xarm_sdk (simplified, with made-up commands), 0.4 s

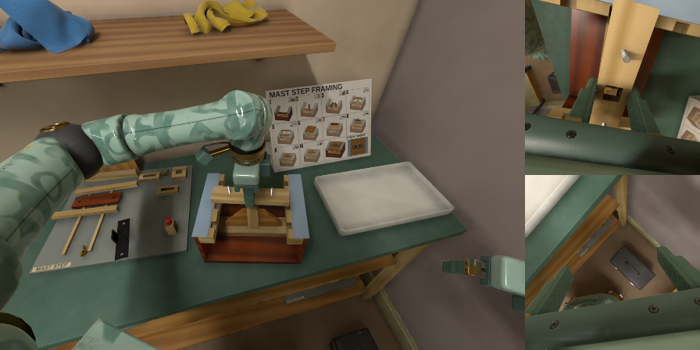R 441 -311 143, 42 1 -91, 0 -100 -1, 110. L 461 170 168, 0 0 -100, 96 29 0, 38. Base. Head 20 46. Camera 150 27 587, 65 24 -72, 34 -94 0
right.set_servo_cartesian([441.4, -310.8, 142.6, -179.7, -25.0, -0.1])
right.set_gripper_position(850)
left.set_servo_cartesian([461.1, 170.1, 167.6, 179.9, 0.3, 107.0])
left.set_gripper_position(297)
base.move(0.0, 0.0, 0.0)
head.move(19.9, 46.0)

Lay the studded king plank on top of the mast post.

right.set_servo_cartesian([441.4, -310.7, 142.7, -179.6, -25.0, -0.1])
left.set_servo_cartesian([463.0, 166.8, 162.9, 179.9, 0.2, 109.0])
left.set_gripper_position(0)
